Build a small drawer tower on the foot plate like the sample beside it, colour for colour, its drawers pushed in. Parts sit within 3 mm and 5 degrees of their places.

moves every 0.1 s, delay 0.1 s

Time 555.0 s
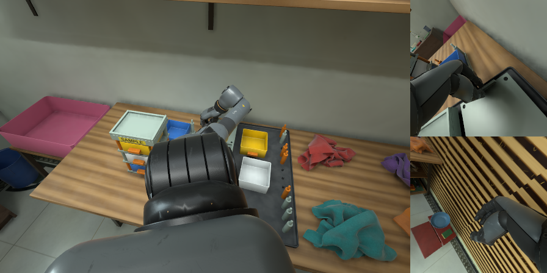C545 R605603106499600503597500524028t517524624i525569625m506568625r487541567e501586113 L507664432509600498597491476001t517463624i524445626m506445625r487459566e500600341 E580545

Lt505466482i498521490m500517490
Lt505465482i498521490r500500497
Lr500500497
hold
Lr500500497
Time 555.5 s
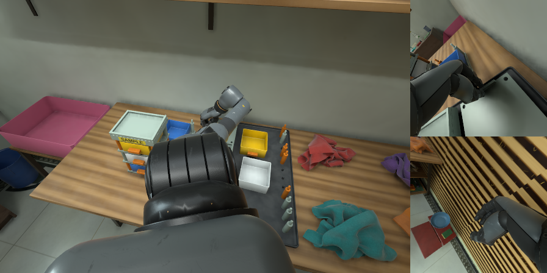C545 R605603106499600503597500524028t517524624i525569625m506568625r487541567e501586113 L507664432509600498597491476000t516462624i524446625m506446624r487459562e500600341 E580545

L500500500
L500490500
L500477500499501500500r500499497
L500466500500504500500
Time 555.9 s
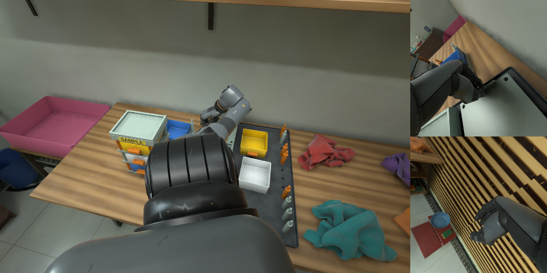C545 R605603106499600503597500524028t517524624i525569625m506568625r487541567e501586112 L507661432508600498597491476000t516462624i524446625m506446624r487459559e499600340 E580545

L499461500500507500500
L495465502500512500500e478500499
L490474504500516500500
L485482506499518500500
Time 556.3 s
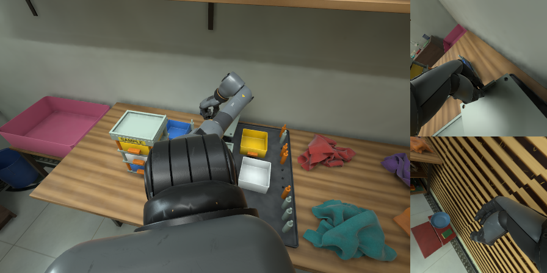C545 R605603106499600503597500524028t517524624i525569625m506568625r487541567e501586113 L505646432508600497592492463000t516462624i524446625m506446624r487458557e490601340 E580545

L483487507499519500500
L481490507500519500500
L480493507500519499500
L480495507500519499500
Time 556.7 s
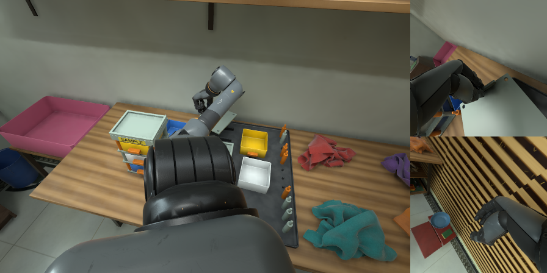C545 R605603106499600503597500524028t517524624i525569625m506568625r487541567e501586112 L496640435506600494576491435000t516462624i524446625m506446624r487458557e479601338 E580545

L481496508501518500500
L481497508500518500500
L481498507500518499500
L480499507500518499500
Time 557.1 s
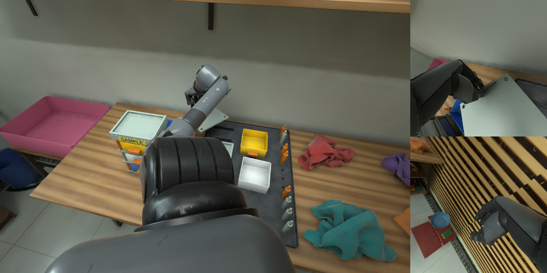C545 R605603106499600503597500524028t517524624i525569625m506568625r487541567e501586112 L489639438504600492558491419000t516462624i524446625m506446624r487458557e470599336 E580545

L480500507500518500500e480492497
L481500507501519500500
L480500507500519500500
L480500507500518500500t507465482m500516491r500499500
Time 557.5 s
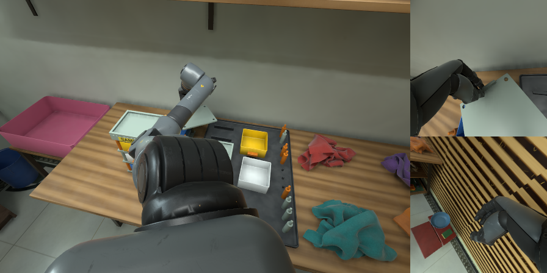C545 R605603106499600503597500524028t517524624i525569625m506568625r487541567e501586112 L479639442502600491529491405000t516462624i524446625m506446624r487458557e462595335 E580545

L480499507500518499500
L480500507500519499500
L479500508500519500500
L479503508500518500500
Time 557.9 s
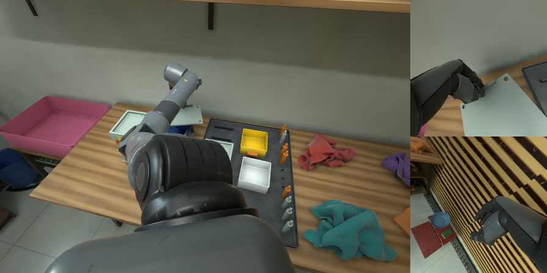C545 R605603106499600503597500524028t517524624i525569625m506568625r487541567e501586112 L471640445500600491504491401000t516462624i524446625m506446624r486457557e458591336 E580545

L479504508500517500500
L483507506500515500500
L488508504501512500500
L493507502501508500500
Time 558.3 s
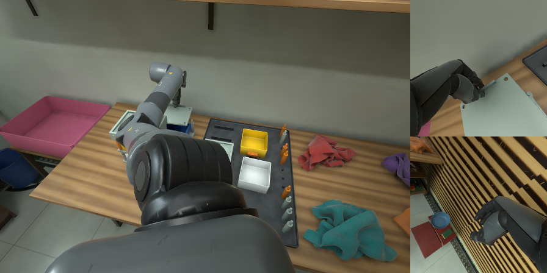C545 R605603106499600503597500524028t517524624i525569625m506568625r487541567e501586112 L463642448498600491480491402000t516462624i524446625m506446624r486457557e459586340 E580545

L497505501500504500500
hold
L500500500500501501500
hold
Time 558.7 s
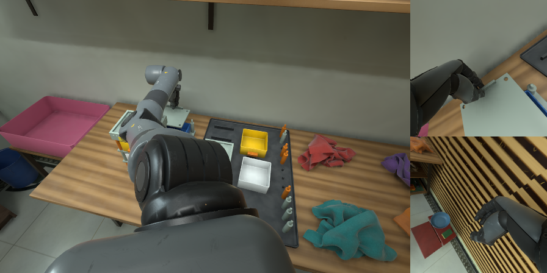C545 R605603106499600503597500524028t517524624i525569625m506568625r487541567e501586112 L462644448498600492475491404000t516462624i524446625m506446624r486457557e460585341 E580545

hold
hold
L504501492
L508502485500500499500
